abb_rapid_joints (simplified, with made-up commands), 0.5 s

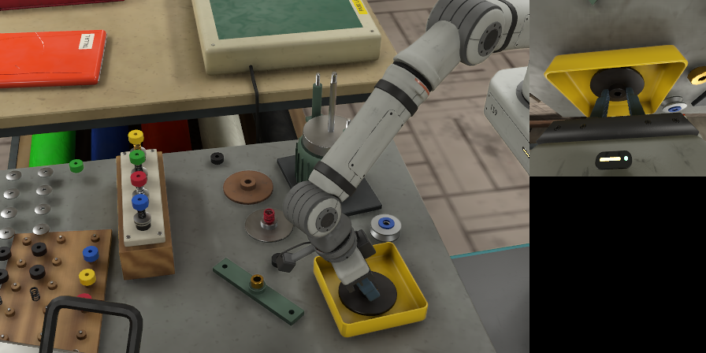R joints -29 65 62 12 79 21, 565 332 28, -47 -3 -88, 6 -100 0, 31. Torso joints 488. Base. Camera 920 1184 1020, -16 -75 -64, -98 21 0
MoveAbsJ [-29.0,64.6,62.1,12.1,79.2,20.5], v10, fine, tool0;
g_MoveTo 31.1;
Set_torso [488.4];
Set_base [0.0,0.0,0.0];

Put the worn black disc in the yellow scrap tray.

MoveAbsJ [-29.0,64.6,62.0,12.1,79.3,20.5], v10, fine, tool0;
g_MoveTo 45.1;
